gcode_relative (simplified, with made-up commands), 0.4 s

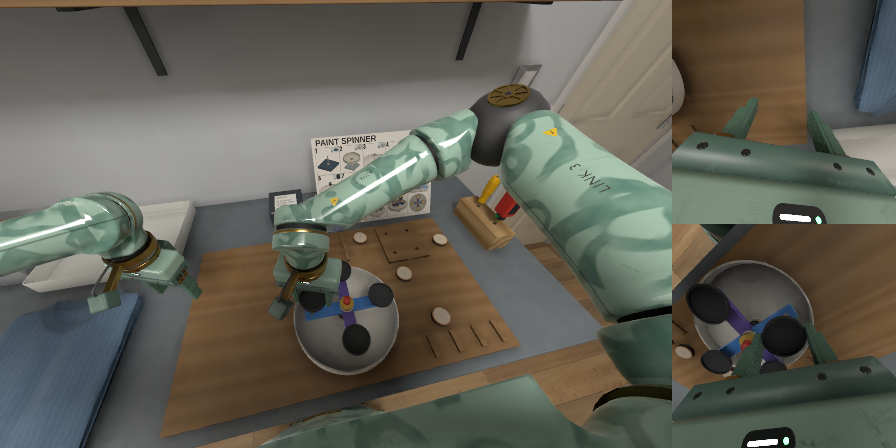R 338 -11 158, -1 0 -100, 34 94 0, 56. L 407 264 167, 0 0 -100, 35 94 0, 70. Base. Head -12 47. Camera 127 -15 604, 67 -14 -73, -20 -98 0

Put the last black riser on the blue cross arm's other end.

T1 G91 G1 X-3.2 Y5.2 Z-6.9 A0.0 B0.0 C0.0 S42.7
